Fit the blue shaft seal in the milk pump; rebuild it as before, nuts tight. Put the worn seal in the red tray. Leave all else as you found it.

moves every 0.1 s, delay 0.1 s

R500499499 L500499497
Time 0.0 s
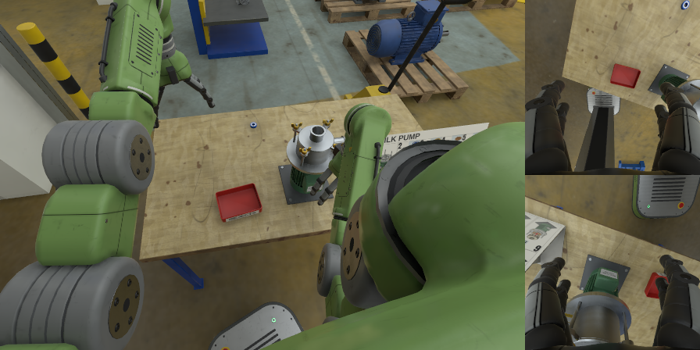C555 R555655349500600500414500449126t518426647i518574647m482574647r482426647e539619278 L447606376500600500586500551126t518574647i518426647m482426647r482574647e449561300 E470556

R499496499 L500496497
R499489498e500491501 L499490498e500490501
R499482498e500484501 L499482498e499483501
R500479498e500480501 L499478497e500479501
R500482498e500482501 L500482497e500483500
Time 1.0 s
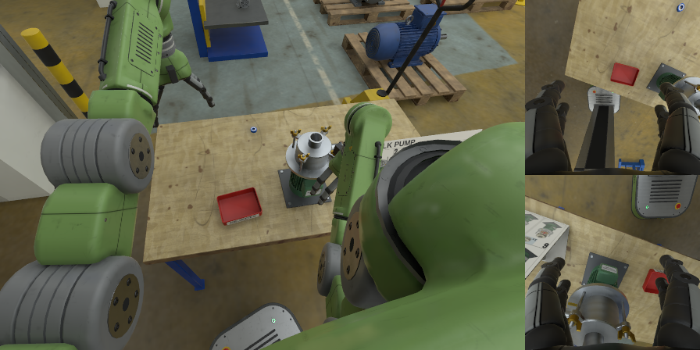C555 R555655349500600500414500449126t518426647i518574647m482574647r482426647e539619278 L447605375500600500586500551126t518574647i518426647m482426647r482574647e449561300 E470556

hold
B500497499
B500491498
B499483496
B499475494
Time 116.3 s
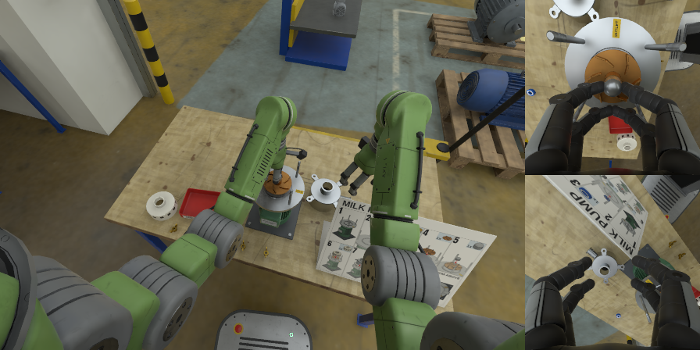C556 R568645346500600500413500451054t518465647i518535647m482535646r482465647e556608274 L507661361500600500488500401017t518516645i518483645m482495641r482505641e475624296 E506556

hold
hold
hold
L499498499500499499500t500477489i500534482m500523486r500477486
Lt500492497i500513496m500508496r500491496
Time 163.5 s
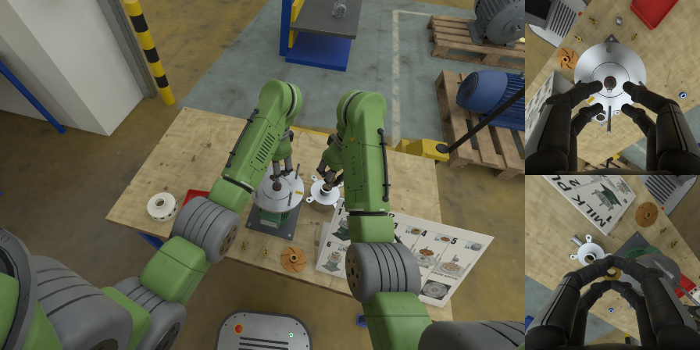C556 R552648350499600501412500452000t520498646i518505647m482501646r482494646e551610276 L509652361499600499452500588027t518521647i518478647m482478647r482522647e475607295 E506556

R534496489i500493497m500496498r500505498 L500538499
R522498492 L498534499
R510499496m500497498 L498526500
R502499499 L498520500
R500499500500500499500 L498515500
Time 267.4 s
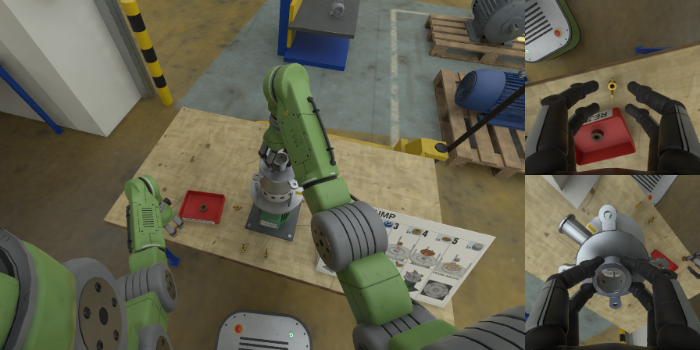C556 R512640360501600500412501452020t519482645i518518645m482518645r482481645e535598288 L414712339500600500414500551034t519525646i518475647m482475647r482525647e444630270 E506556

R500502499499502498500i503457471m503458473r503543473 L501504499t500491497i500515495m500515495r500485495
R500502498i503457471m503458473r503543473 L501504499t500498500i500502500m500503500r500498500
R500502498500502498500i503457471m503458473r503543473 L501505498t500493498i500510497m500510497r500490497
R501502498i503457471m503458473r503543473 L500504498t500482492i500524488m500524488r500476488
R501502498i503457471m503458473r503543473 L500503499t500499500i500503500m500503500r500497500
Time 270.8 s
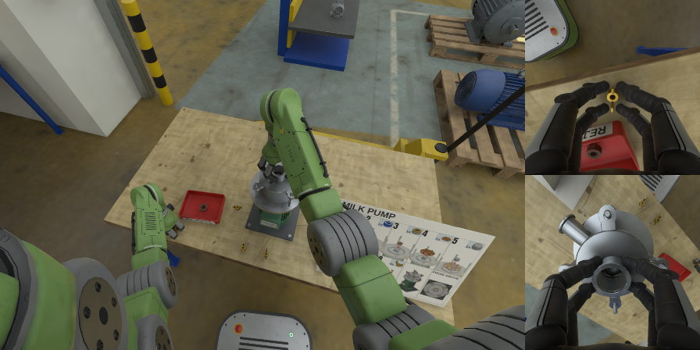C556 R511655360503600499411502455025t520480645i518520646m482521645r482478646e535606289 L415722339500600500414500550006t519511647i518489647m482489647r482513646e443633272 E506556

Rt499490500i500510500m500509500r500492500 Lt500495500i500505500m500505500r500496500
Rt498484500i500517500m500515500r500486500 Lt499500500i500501500m500502500r500495500
Rt499487501i500513501m500513501r500487501 Lt500497498i500506497m500504498r500496498
Rt499495501i500506501m500507501r500494501 Lt500494497i500511495m500509496r500492496
Lt500493497i500510496
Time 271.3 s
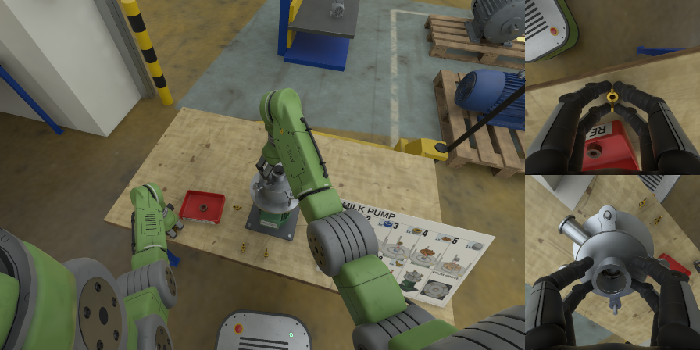C556 R511655360503600499411502455053t518465646i518534646m482533646r482466646e535606289 L414722339500600500414500550001t518508647i518491647m482492647r482509647e443633272 E506556

Rt500501500 Li500508496
R501490499m500499500 L501491500m500508496
R501475499 L503477500500501500500e503499495
R500464498 L509464502500503500500e505498494
R498462495500501500500 L518457505500507500500
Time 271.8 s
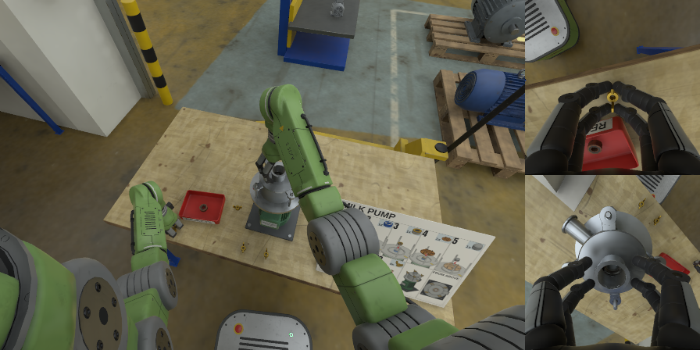C556 R511651360503600499411502455054t518465646i518535647m482535647r482465647e535603289 L415718339500600500414500551000t518507647i518492646m482493646r482509646e444632271 E506556

R491470486500505500500 L525452509500510500500
R481484475500509501500e495493485 L528449510499511500500e503494500
R473500464501513501500 L530446512499511500500
R467515457501515501500 L531446511499512499500
R467529457500515501500e495527472 L531445511500512499500
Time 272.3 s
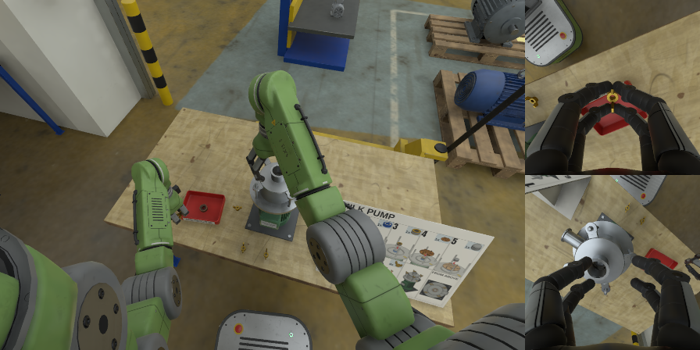C556 R504640351502600500406502466054t518465646i518535647m482535647r482465647e533599283 L426694344499600500423499564000t518507647i518492646m482493646r482509646e447630269 E506556

R470542462500514501500e497532476 L531446511499512500500
R476551468500512501500 L531445512499512500500
R480557474500510501500 L532446512499512499500
R484559478500508501500 L530448512499512499500
R486561481500507501500 L527453510499511500500
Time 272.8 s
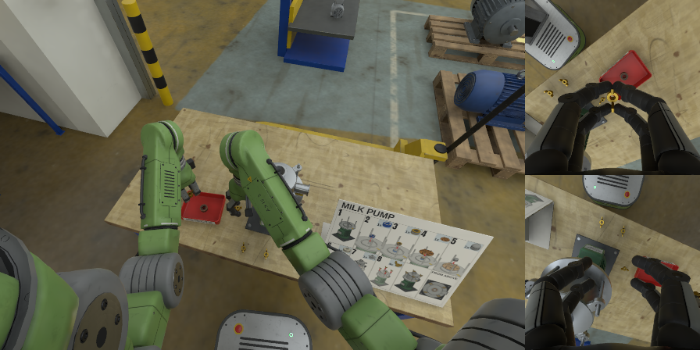C555 R489663333502600500401502489054t518465646i518535647m482535647r482465647e531616271 L442666351500600501438499579000t518507647i518492646m482493646r482509646e450620275 E506556

R488562483500506501500 L523459508500509500500e506469513
R490563486501505502500 L519467506500507499500e505472509
R492560489501503502500 L513478503500505499500
R495557492501502501500 L506490500
R497548495501502501500 L502496500
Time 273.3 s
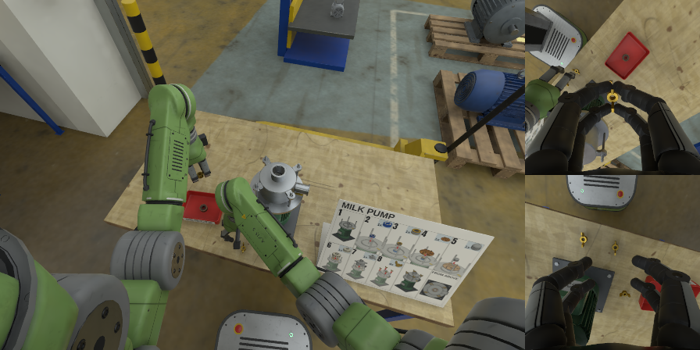C556 R483695325501600499400501499054t518465646i518535647m482535647r482465647e531630265 L453647355500600500451500587000t518507647i518492646m482493646r482509646e453606281 E506556

R499539497
R500525499
R501511500
R501502500 L501499498
hold
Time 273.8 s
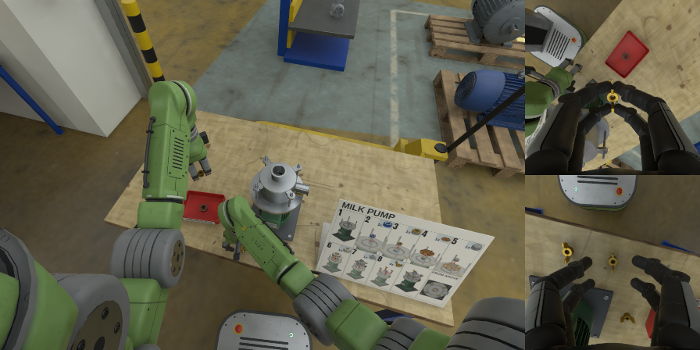C556 R482712323501600500400501501054t518465646i518535647m482535647r482465647e531634266 L453646355500600500451500587000t518507647i518492646m482493646r482509646e453605281 E506556

hold
hold
hold
R500500500
hold
hold
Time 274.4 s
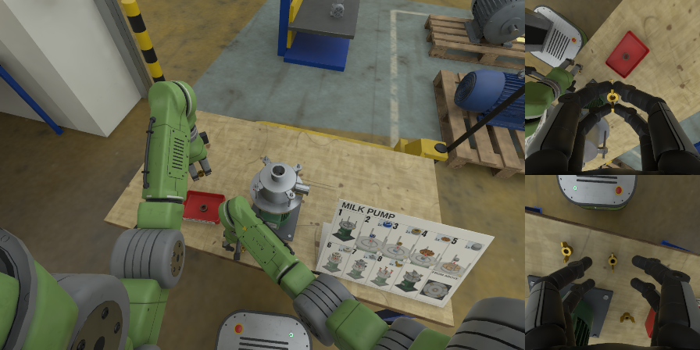C556 R482712324500600500400500501054t518465646i518535647m482535647r482465647e531634266 L453646355500600500451500587000t518507647i518492646m482493646r482509646e453605281 E506556

hold
R501506499t500505500i500494500m500494500r500506500e500508501
R501513499t500511500i500488500m500489500r500511500
R501518499500501500500t500512500i500487500m500488500r500512500
R500516501t500512500i500487500m500488500r500513500
R501516499t500502500i500496499m500496499r500504499
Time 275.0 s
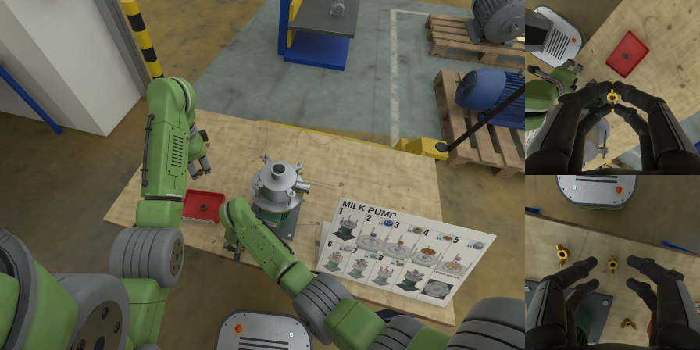C556 R482715324500600500400500501035t518474646i518525647m482526647r482474647e530634266 L453644355500600500451500587000t518507647i518492646m482493646r482509646e453604281 E506556

R500511499t500506498i500491497m500491497r500509497
R501506498t500504500i500497500m500496500r500504500
Rt500503500i500496500m500497500r500504500
Rt500499501i500501501m500502501r500499501
Rt500501500i500498500m500499500r500501500
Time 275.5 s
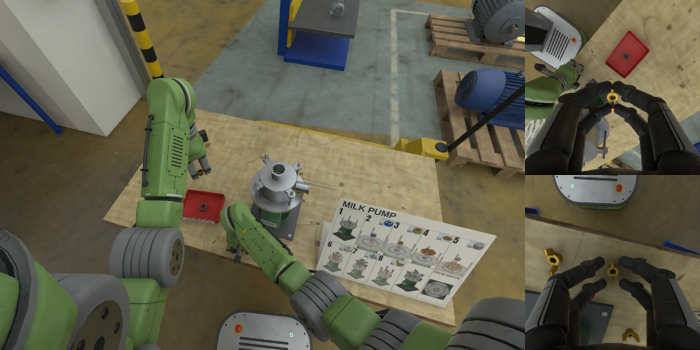C556 R482721324501600500400501502018t518483646i518516646m482517646r482483646e529635267 L453644355500600500451500587000t518507647i518492646m482493646r482509646e453604281 E506556

Rm500499501
Rt500504500i500496500m500497500r500504500
Rt500504500i500496500m500496500
Rt500504500i500496500m500495500r500504500
Rt500504500i500496500r500504500
Rt500504500i500496500m500496500r500504500
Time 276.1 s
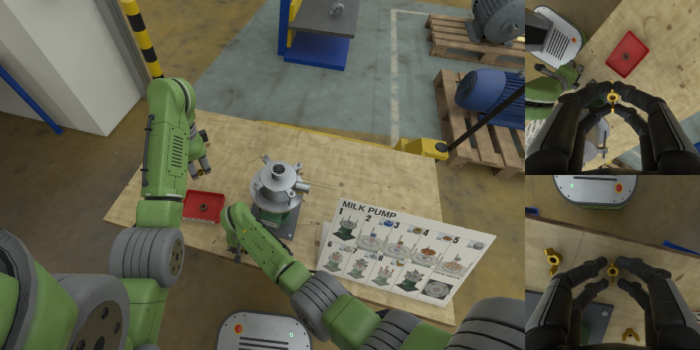C556 R482721324500600500400500502010t518487646i518512646m482514646r482487646e529635267 L453645355500600500451500587000t518507647i518492646m482493646r482509646e453604281 E506556

Rt500504500i500496500m500495500r500504500
Rt500504500i500495500r500504500
Rt500502500i500495500m500495500r500504500
Rt499500500i500499500m500499500r500500501
Rt500504498i500494497m500495497r500505498 Li499508497m499507497r499492496
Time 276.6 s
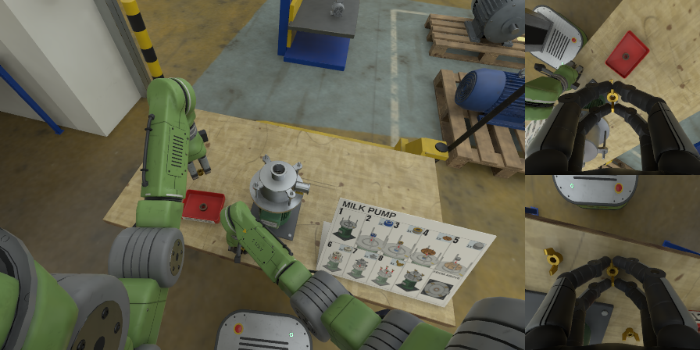C556 R482720324500600500400500502001t518491647i518508647m482509647r482491647e529635267 L453644355500600500451500587000t518507647i518492646m482493646r482509646e453604281 E506556

Rt500506497i500491495m500492496r500508496
R500497499i500492496
R500484500
R501467500500499500500
R503452500500496500500
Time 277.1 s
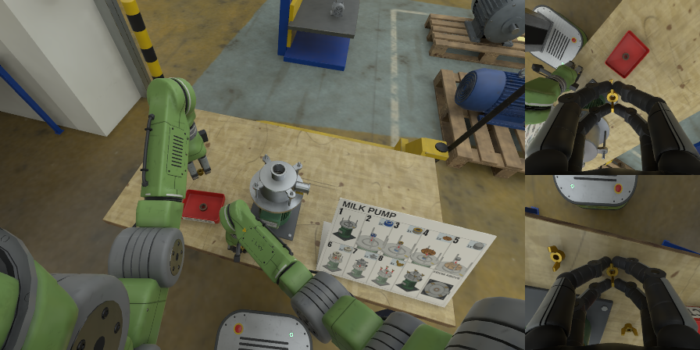C556 R482716324500600500400500502000t518491646i518507646m482508646r482492646e530634267 L453645355500600500451500587000t518507647i518492647m482493646r482509646e453604281 E506556

R504443500501492501500
R507438502502485501500
R509436503503478500500 L502497499500498500500
R511437504504471500500 L506488502500490500500
R514441505505465500500 L512480504500480501500
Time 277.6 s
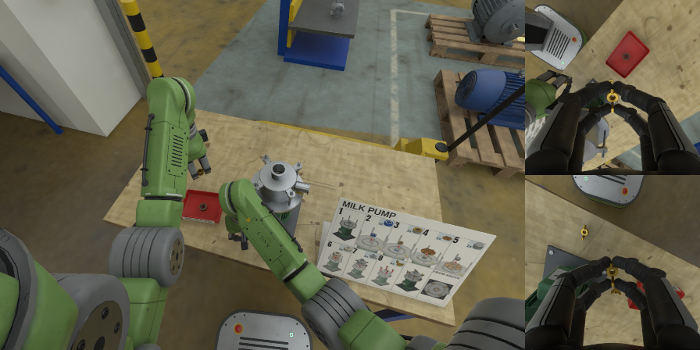C556 R484689325498600504402499481000t518491646i518507646m482508646r482492646e534631263 L453644355500600500450500587000t518507647i518492647m482493646r482509646e453604281 E506556

R516448506506461499500 L519483507500470501500
R516454506506460498500 L523490508500463500500
R517461507506460497500 L524496509500459500500
R516466507506459496500 L524499509500459500500
R516471507505459496500 L524501509500459499500i499508497m499508497r499493497
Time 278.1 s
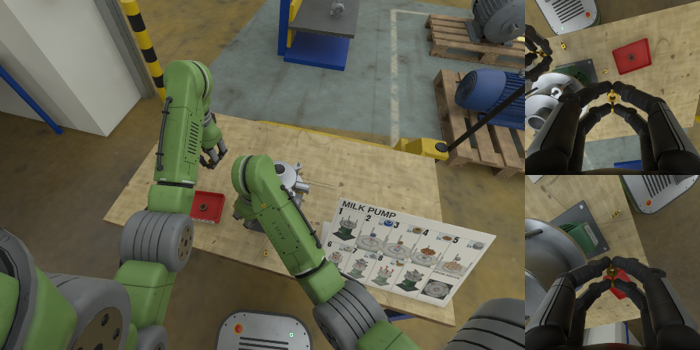C556 R492661329493599512441506419000t518491646i518507646m482508646r482492646e538623260 L463638360499600500409500541000t518507647i518492647m482493646r482509646e456602287 E506556

R516474506504460495500 L523501509501459499500
R516478506504460494500 L523501508501459500500
R516481506503460494500 L524501508500459500500
R515484506502460494500 L524501509500459500500
R515486507502460494500e501489507 L523501509501459500500
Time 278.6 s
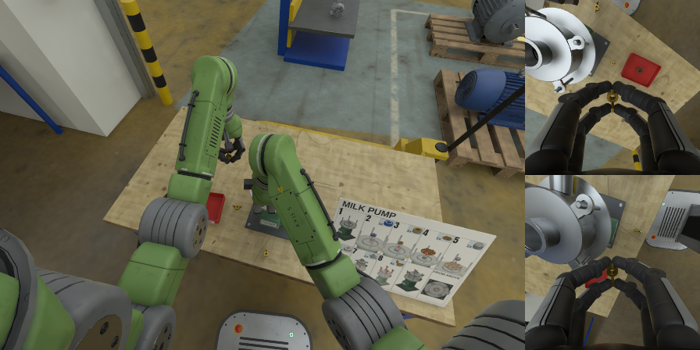C556 R500649333492599514511515402000t518491646i518507646m482508646r482492646e540614260 L475639365500600499405499468000t518507647i518492647m482493646r482509646e461604294 E506556

R515489507502459493500e500495509 L523501509501459500500e506503507
R515490507501460493500e500496509 L523501509501459499500e510496510
R515492507500460494500e500495511 L523501509500459499500e511493510
R515494506499460494500e500493511 L523501508500459500500e511494511
R515496506499459494500e500494512 L523501508501458500500e512495511
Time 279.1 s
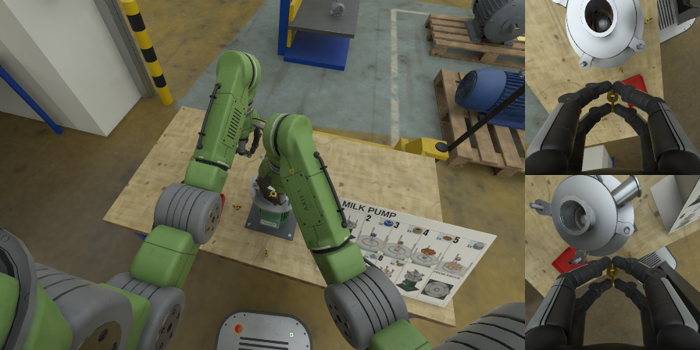C556 R508644337494599510575511435000t518491646i518507646m482508646r482492646e541610264 L488640371500600499452499412000t518507647i518492647m482493646r482509646e467602300 E506556

R515495507498459495500e500493512 L524501509501458500500e512494511
R515496507498460495500e501493512 L523503509501459500500e512497511
R515495507498460496500e501489510 L522505508501461500500
R515498506498459496500e501491510 L517512506501469499500e507506506
R514499506498461497500e502491510 L511516503501479499500
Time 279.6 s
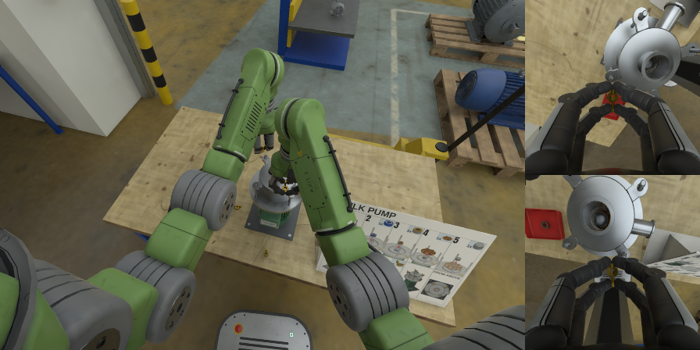C556 R516642341498600503600502502000t518491646i518507646m482508646r482492646e541606269 L499642376499600499522499402000t518507647i518492647m482493646r482509646e473600306 E506556

R511508504498468498500 L505512500501489499500
R508513503498477499500 L501504499
R504511501499488499500
hold
hold
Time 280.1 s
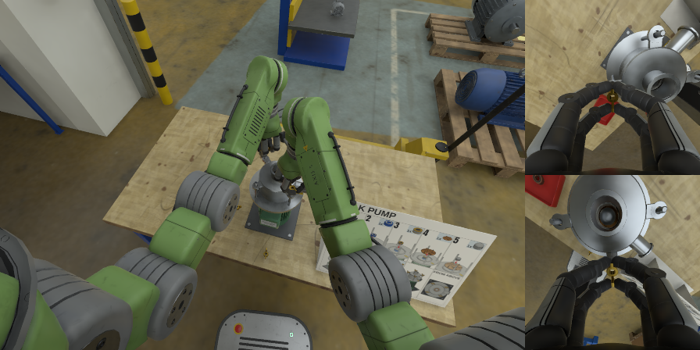C556 R521647343500600500590500543000t518491646i518507646m482508646r482492646e542604272 L502647377500600500535500406000t518507647i518492647m482493646r482509646e474602307 E506556

hold
Lt501494497i499508497m499508497r499493498
Li499508497m499508497r499493498
R500499498 L499500498i499508497m499508497r499493497
Lt500494497i499509496m499508496r499492496e502507504
Re500499501 Li499509496m499508496r499492496e501507504
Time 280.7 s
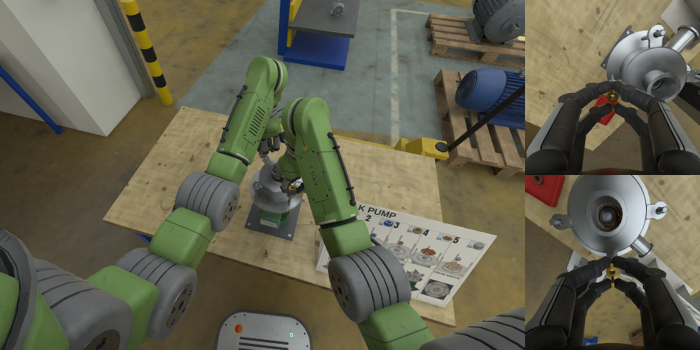C556 R520647343500600500590500543000t518491646i518507646m482508646r482492646e542605272 L501647377500600500535500406000t519507646i518492647m482493647r482509646e474603306 E506556

Li499509496m499508496r499493497
L499499499i499508497m499507497r499493497
R499499499
R499502498 L500501499
R500504498 L501504498
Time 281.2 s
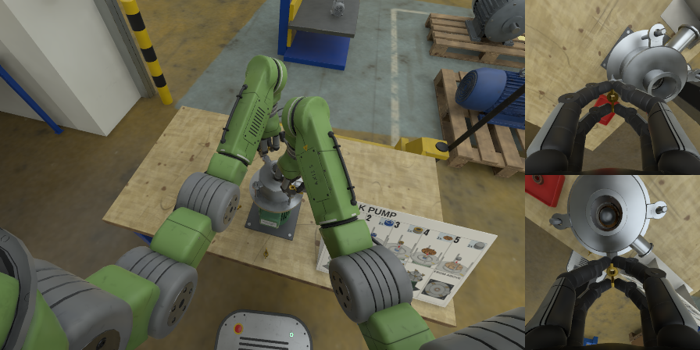C556 R520646343500600500590500543000t518491646i518507646m482508646r482492646e542604271 L501646377500600500535500406000t519507646i518492647m482493646r482509646e474604307 E506556

R500505499 L501505498
R500505499 L501505499
R500505499 L501505500
R500506499 L500505499
R500505499 L499505498
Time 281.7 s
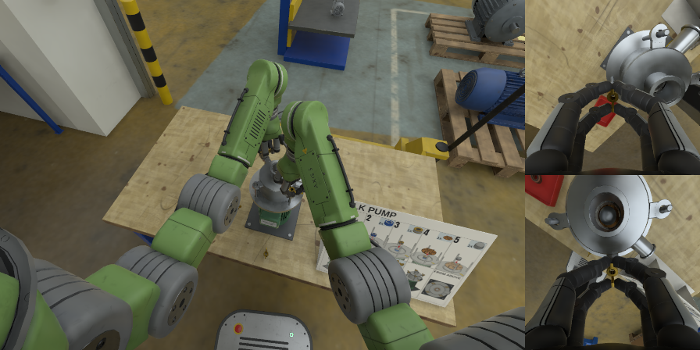C556 R520649343500600500590500543000t518491646i518507646m482508646r482492646e542606271 L502649377500600500535500406000t519507646i518492647m482493646r482509646e474605307 E506556

R500505499 L499505498
R500504499 L500504499
hold
hold
R500500499500523500500
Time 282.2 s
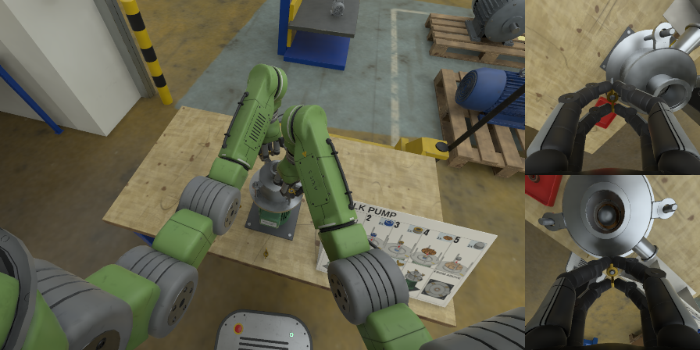C556 R520651343500600500590500543000t518491646i518507646m482508646r482492646e542607271 L502651377500600500535500406000t519507646i518492647m482493646r482509646e474607307 E506556

R500500499500547500500t500508496i499488494m499489495r499512494 L499500499500504500500t499492496i499513494m499512494r499488495
R500500499500558500500t500510496i499487494m499487495r499513494 L499500498500524500500t499490495i499515493m499514493r499486494
R500500499500559500500i499487494m499487494e499507504 L500500498500545500500r499486494
R500500498500559499500i499487494m499487494r499513494e499502502 L499500498500556500500e500494500
R500500498500559499500i499487494m499487494r499513494e500499501 L499500498500559500500e500499501
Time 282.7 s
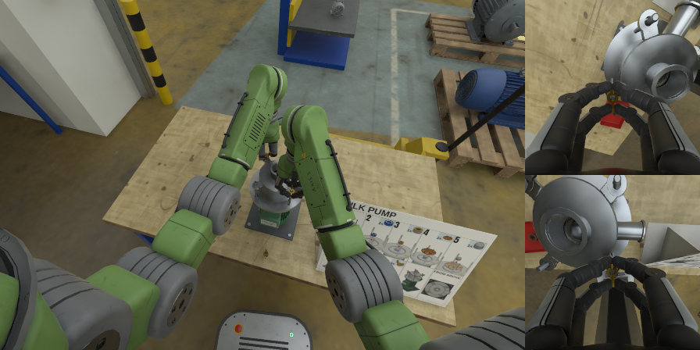C556 R520652343500600500595500470000t518492646i518507646m482508646r482493646e541611272 L502652377500600500503500400000t519506646i518492647m482494646r482509646e474606306 E506556

R500500499500559500500 L499500498500559500500
R500500499500559500500 L499499498500559500500
R500500499500559500500 L499499498500559500500
R500500499500559500500 L499500499500559500500
R500500499500559500500 L498500499500559500500
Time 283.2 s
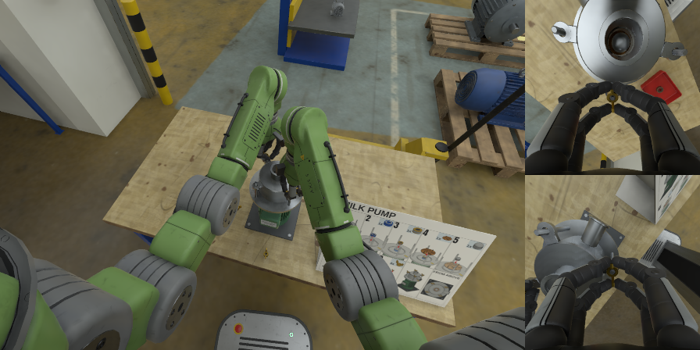C556 R521652343500600500519500402000t518492646i518507646m482508646r482493646e541614273 L502652376500600500414500449000t519506646i518492647m482494646r482509646e474604306 E506556

R499500499500559500500 L498500499500559500500
R499500499500559500500 L499500499500559500500
R500500499500559500500 L499500499500559500500
R500500499500559500500 L499500500500559500500
R500500499500559500500 L499499500500559500500
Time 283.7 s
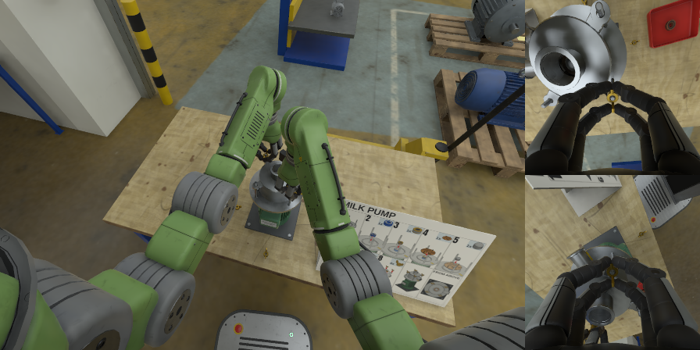C556 R520652343500600500423500436000t518492646i518507646m482508646r482493646e541618274 L501652376500600500414500551000t519506646i518492647m482494646r482509646e474600305 E506556

R500500499500559500500 L500499500500559500500t500491496i499516493m499513494r499486494
R500500499500559500500 L500500500500559500500
R500500499500559500500 L500500499501559500500
R500500499500559500500 L500500499501560499500e500497500
R500500499500559500500 L500500499500560500500
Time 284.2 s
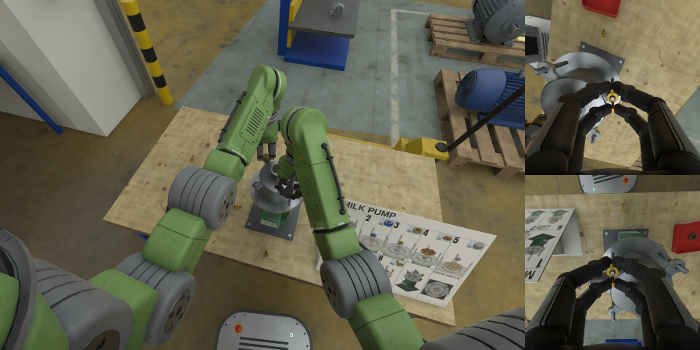C556 R520652343500600500407500537000t518492646i518507646m482508646r482493646e541618274 L501652377500600500503500600000t519506646i518492647m482494646r482509646e474596305 E506556

R500500499500559500500 L500500499500559500500e501500503
R500500499501559500500 L501500499500559500500
R500500499501559500500 L501500499500559500500e501501502
R500500499500560500500 L501500499500559500500e501503502
R500500499500560500500 L501500498500559500500
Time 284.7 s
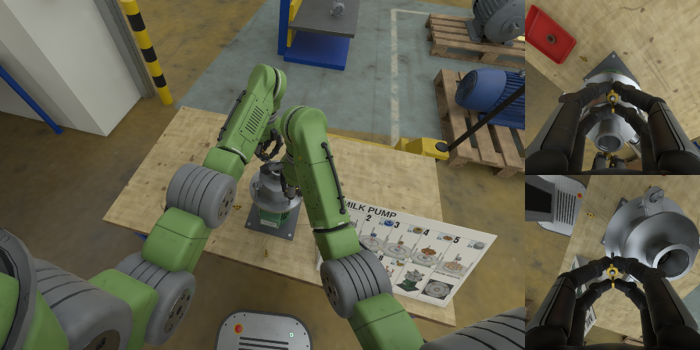C556 R520652343500600500487500599000t518492646i518507646m482508646r482493646e541617274 L501652377500600500589500545000t519506646i518492646m482494646r482509646e474594305 E506556

R500500499500559500500e501493499 L501500498500559500500e500501501
R500500499501555500500 L501500498500559500500
R500500499501535500500 L500500498500559500500e500499501
R500500498500514500500 L500500497500555500500
L500500498500535500500e500500502
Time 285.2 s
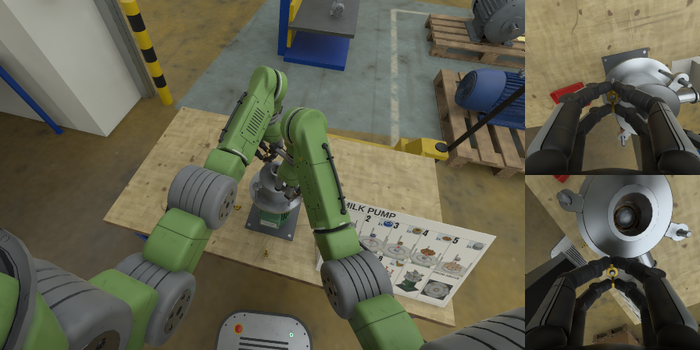C556 R520653343500600500572500569000t518492646i518507646m482508646r482493646e541617274 L502653377500600500582501443000t519506646i518492647m482494646r482509646e474595305 E506556

L500500498499514500500
hold
hold
Rt500508497i499490496m499490496r499510496 L499498498t500493497i500512495m500510496r500489495
Rt500503499i500497499m500496499r500503499 L499496498t500498499i500504499m500503499r500496499
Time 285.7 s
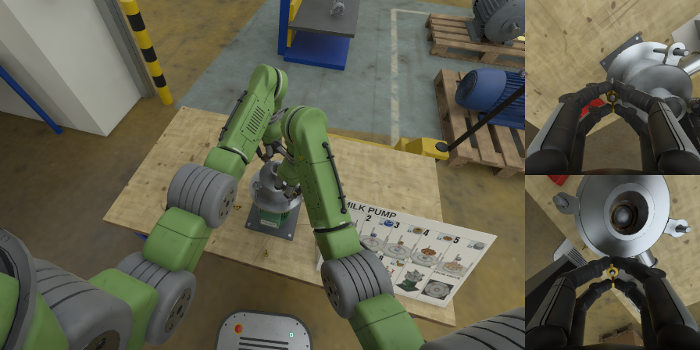C556 R520652343500600500574500567000t518492646i518507646m482508646r482493646e541617274 L502652377500600500560500420000t519506646i518492647m482493646r482509646e474594305 E506556

R500498498t500499500i500501500m500501500r500499500 L499492498t500501500i500499500m500499500r500501500
R500496498t500499500i500501500m500501500r500499500 L500489498t500501500r500501500
R500493498t500498500i500502500m500502500r500498500 L500487499t500502499i500499499m500499499r500502499
R500490499t500498499i500502499m500502499r500498499 L500488498501496500500t500502499i500499499m500498499r500502499
R500489499t500494500i500506500m500505500r500494500 L499493498500477500500t500506500i500494500m500494500r500506500
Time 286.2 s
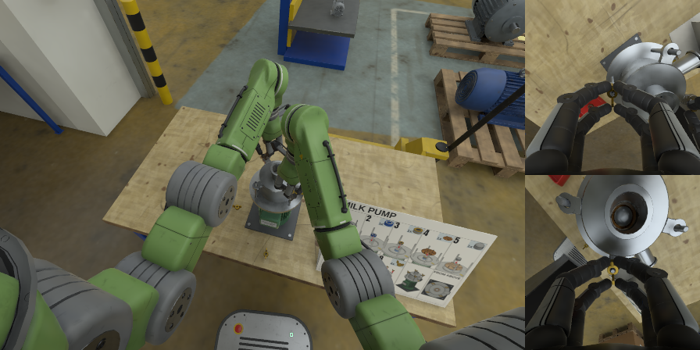C556 R520650343500600500574500567004t518490647i518510647m482511647r482491646e541616274 L502648377500600500561500421002t519508646i518490647m482492646r482510646e474592305 E506556

R500490499501496500500i500507500m500506500r500494500 L498498498500455500500t500508501i500493500m500492501r500507501
R500494499500475500500r500494501 L498499499500444500500r500505501
R500498499500452500500t500498500 L499500499500442500500
R500499499500441500500 L500499499500442500500m500498500
R499499499500439500500 L500499499500442500500
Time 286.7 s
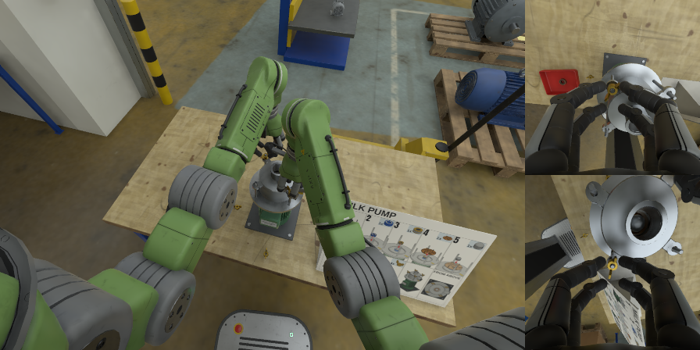C556 R521647343500600500537500593017t518484647i518516646m482516647r482484646e541611273 L502647377500600500600500493017t519516647i518483647m482484647r482517646e474596305 E506556

R500499498500438500500 L500499498500441500500
R500499498500438500500e501486498 L500500498500441500500
R500500499500438500500 L500500499500442500500
R499500499500439500500e500494499 L500499499500442501500
R500500499500439500500e500501501 L499500499500442501500e502505503
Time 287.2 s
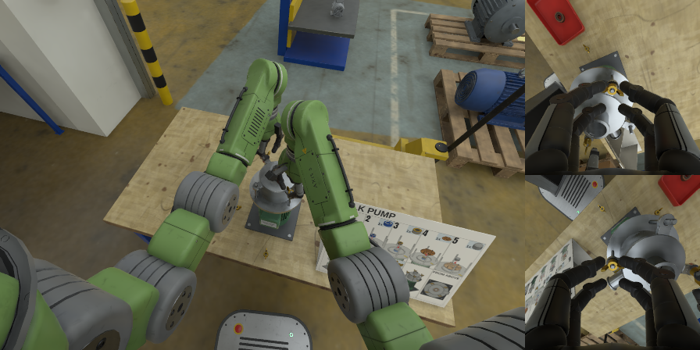C556 R520648343500600500432500573018t518483646i518517646m482517647r482483646e542606272 L502648377500600500555500584018t519517647i518483647m482483647r482517647e474602306 E506556

R500499499500438500500 L500499499500442500500
R500498499500438500500 L500498499500442500500
R500500498500438500500 L500499498500441500500
R500499499500438500500 L500500498500441500500
R500499499500438500500 L500500499500442500500
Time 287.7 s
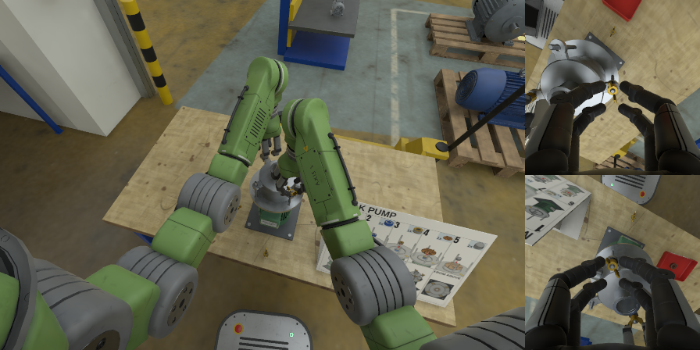C556 R520647343500600500404500471018t518483646i518517646m482517647r482483646e542602271 L502647376500600500454500589018t519517647i518483647m482483647r482517647e475604307 E506556

R500499499500438500500 L499499499500442500500
R500500499500439500500 L499499499500442500500
R500500499500439500500e500501502 L499499499500442500500e500502502
R499500498500438500500 L500499499500442500500e500498501
R499499498500438500500 L500500498500442500500
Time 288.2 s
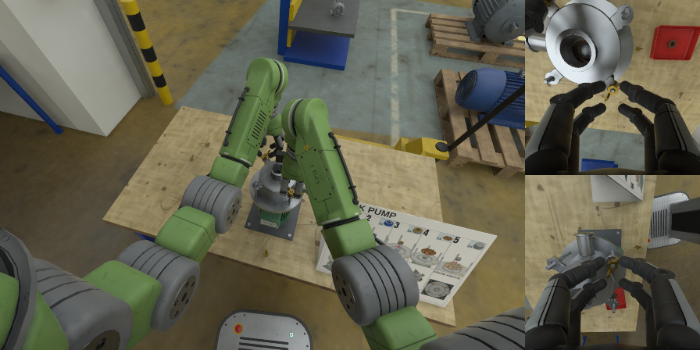C556 R520647343500600500484500401018t518483646i518517646m482517647r482483646e542601270 L502647377500600500400500503018t519517647i518483647m482483647r482517647e475609308 E506556

R500499498500438500500e499519505 L500499498500442500500e500500501
R500500499500438500500e499523507 L499499498500442500500e500497500
R500499500500438501500e499512504 L499499499500441500500e500496500
R500498499500438500500e500500502 L500499500500441500500e500496501
R500500498500438500500e500501501 L500500499500441500500e499498502
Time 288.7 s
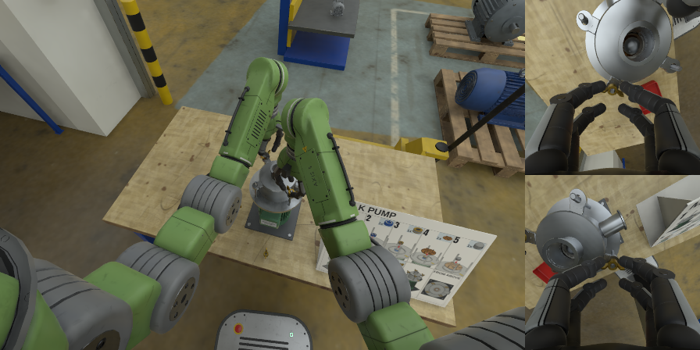C556 R520647343500600500582500443018t518483646i518517646m482517647r482483647e542605272 L502647377500600500448500414018t519517647i518483647m482483647r482517647e475607308 E506556

R500499499500438500500e500501501 L499498498500442500500e499499501
R500499499500438500500 L499499498500442500500
R500499499500438500500 L500499499501442500500
R499500498500442501500 L500499499501445500500
R500500499500463501500e500500501 L500499498500465500500e501504502
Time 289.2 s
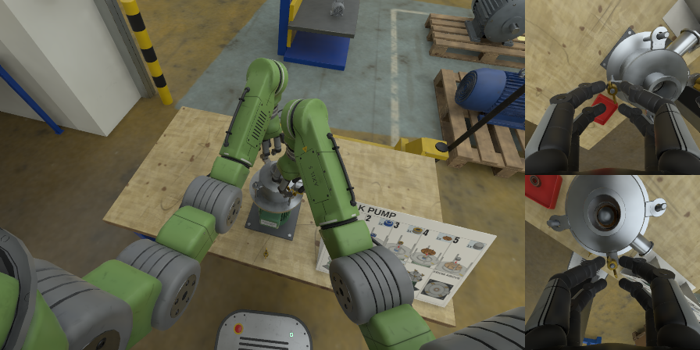C556 R520647343501600500587500549018t518483646i518517646m482517647r482483647e542603271 L502647377500600500549500413018t519517647i518483647m482483647r482517647e475609308 E506556

R500499499500486500500 L500499498500487500500
L500499499500498500500
L499499499
hold
hold
